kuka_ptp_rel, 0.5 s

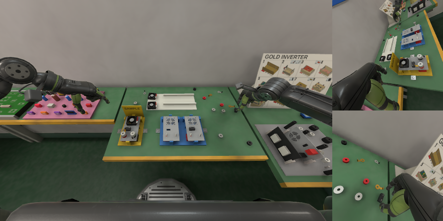R joints 85 73 -93 105 55 -62 62, 511 -403 51, 0 1 -100, 94 -35 -1, 25, tips 16 19 125, 15 74 126, 7 43 74, -10 40 66, -21 39 60. L joints 81 80 -71 111 108 -66 -25, 419 303 147, 0 0 -100, -58 82 0, 59, tips 15 4 124, 15 -97 125, 7 -44 74, -10 -40 66, -21 -39 59. Torso joints 339. Base. Head 0 50. Camera 99 0 499, 64 0 -77, 0 -100 0

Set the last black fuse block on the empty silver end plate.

R: PTP_REL {A1 -0.86, A2 -0.54, A3 -0.27, A4 -0.30, A5 -1.38, A6 -0.08, A7 1.65}
R: GRIP(24.5)
L: GRIP(59.4)
